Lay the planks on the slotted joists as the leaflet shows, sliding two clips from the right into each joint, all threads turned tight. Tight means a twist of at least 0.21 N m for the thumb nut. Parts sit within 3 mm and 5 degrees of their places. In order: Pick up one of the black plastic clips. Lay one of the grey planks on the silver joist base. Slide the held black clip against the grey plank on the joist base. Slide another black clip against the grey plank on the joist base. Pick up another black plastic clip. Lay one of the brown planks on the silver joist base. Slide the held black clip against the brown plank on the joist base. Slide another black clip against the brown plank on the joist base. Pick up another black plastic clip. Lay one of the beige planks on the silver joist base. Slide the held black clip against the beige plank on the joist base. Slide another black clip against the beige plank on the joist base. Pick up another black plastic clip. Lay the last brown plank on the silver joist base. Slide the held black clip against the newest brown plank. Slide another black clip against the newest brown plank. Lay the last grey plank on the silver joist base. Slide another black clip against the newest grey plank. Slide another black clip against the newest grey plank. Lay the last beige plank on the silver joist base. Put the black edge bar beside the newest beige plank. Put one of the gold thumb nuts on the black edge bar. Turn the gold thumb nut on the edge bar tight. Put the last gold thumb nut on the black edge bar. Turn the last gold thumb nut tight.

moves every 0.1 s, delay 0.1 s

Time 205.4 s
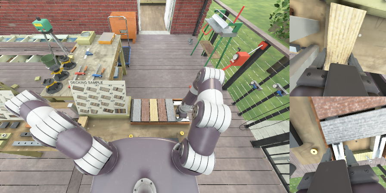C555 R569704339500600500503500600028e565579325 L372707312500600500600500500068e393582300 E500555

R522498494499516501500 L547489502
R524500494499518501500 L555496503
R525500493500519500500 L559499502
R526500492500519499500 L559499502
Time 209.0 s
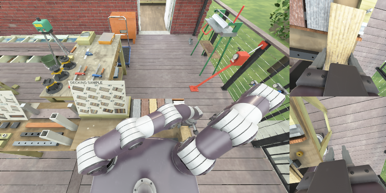C555 R625702319500600500600500500028e600581303 L574702318499600500600501500068e522606295 E500555

hold
hold
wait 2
R498499501 L498498501
hold
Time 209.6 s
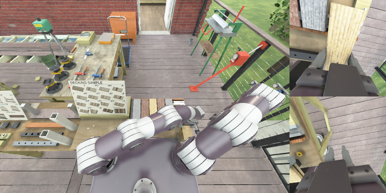C555 R625702319500600500600500500028e600581303 L574702318500600500600500500068e522606295 E500555

R498499501
hold
hold
L499499501 B504500500
B514500500
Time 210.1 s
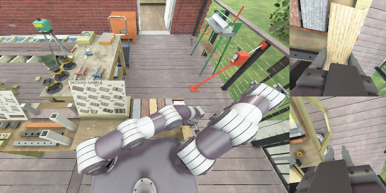C555 R624702319500600500600500500028e600581303 L574702318500600500600500500068e522606295 E500555

R499500502 B529500500
B544500500
B555500500
B558500500
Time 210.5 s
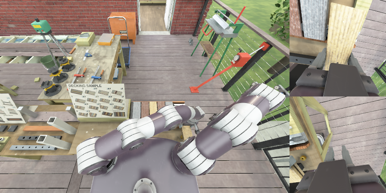C555 R624702319500600500600500500028e600581305 L574703318500600500600500500068e521606298 E500555

B556500500
B550500500
B540500501
B527500501
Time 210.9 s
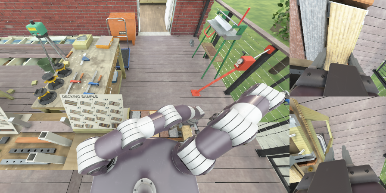C555 R624702319500600500600500500028e600581301 L574703318500600500600500500068e521606293 E500555

hold
hold
hold
hold
